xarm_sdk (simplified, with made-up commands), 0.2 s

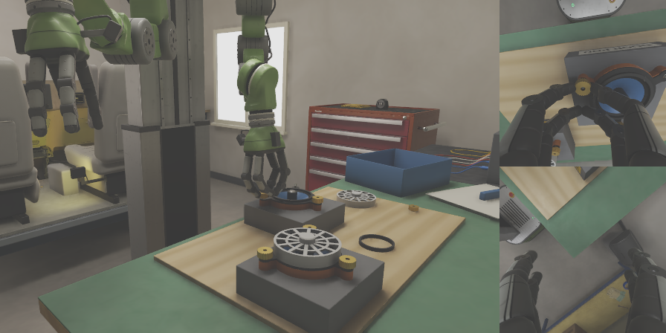R 357 -503 284, 15 2 -99, 78 -61 11, 126, tips 18 -74 147, 18 74 147, -18 74 147, -18 -74 147. L 395 -96 98, 16 -2 -99, 15 99 0, 18, tips 18 17 147, 18 -17 146, -18 -7 143, -18 6 142. Base. Camera 907 -726 351, -65 72 -23, 74 67 1
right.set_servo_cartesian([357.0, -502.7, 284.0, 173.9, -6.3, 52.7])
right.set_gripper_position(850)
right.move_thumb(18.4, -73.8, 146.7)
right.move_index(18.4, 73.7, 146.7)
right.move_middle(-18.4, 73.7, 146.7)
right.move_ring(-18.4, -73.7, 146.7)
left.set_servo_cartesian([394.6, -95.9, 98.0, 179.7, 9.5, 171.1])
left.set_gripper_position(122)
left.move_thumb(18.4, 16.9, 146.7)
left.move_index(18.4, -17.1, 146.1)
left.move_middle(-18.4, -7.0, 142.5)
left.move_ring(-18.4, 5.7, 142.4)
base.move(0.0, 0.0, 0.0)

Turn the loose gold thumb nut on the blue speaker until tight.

right.set_servo_cartesian([357.0, -503.0, 283.8, 173.9, -6.3, 52.7])
left.set_servo_cartesian([390.9, -104.0, 97.2, 180.0, 9.4, 140.7])
left.set_gripper_position(23)
left.move_thumb(18.2, 5.6, 142.0)
left.move_index(18.4, -0.4, 139.5)
left.move_middle(-18.4, -3.0, 141.0)
left.move_ring(-18.4, 0.5, 140.0)
